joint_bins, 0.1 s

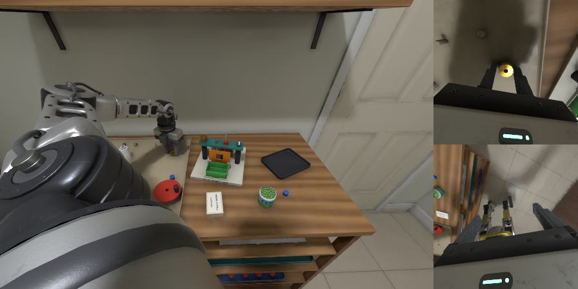R joints 138 45 -107 108 -53 97 -120, 361 -181 365, 0 0 -100, 0 -100 0, 110. L joints 106 96 -130 73 -85 66 9, 273 643 23, 0 0 -100, 53 -85 0, 38. Torso joints 448. Base. Head 53 37. Camera 92 70 495, 48 64 -60, 80 -60 0

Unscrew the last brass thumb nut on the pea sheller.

128 128 128 128 128 128 128 255 129 131 135 131 123 136 122 88 128 128 128 128 128 128
